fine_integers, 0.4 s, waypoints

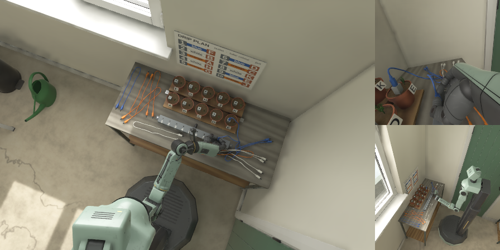R 567 -193 46, 72 -23 -65, -25 -97 7, 0, tips 22 41 129, 24 69 130, 9 53 82, -13 48 73. Base. Camera 231 -148 1519, 22 10 -97, 38 -92 0
56750,-19302,4598,26986,-2979,12233,12,2218,4144,12887,2445,6875,13008,852,5257,8240,-1349,4849,7315,0,0,0

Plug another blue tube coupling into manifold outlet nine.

56777,-19135,3068,27035,-2986,12146,0,2565,6721,11342,2971,4650,11497,845,5266,7686,-1353,5033,6827,-5,0,-4
